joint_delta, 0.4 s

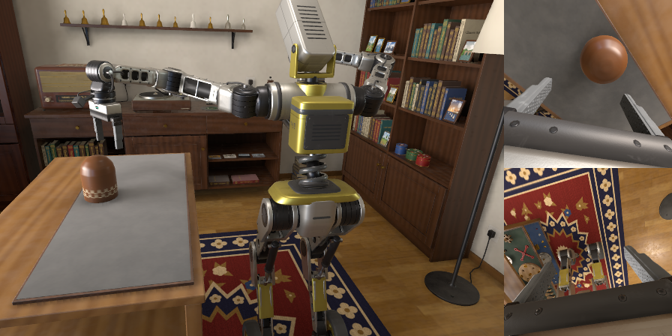R joints 114 38 -91 108 -67 97 -109, 383 -127 252, 0 0 -100, 0 -100 0, 110. L joints 102 48 72 90 -98 -99 -12, 25 654 200, 0 0 -100, 79 61 0, 110. Torso joints 361. Camera -1054 415 519, 91 -19 -36, -19 -98 3

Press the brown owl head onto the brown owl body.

R499500500501499499500500 L584442441565417510468500 T501
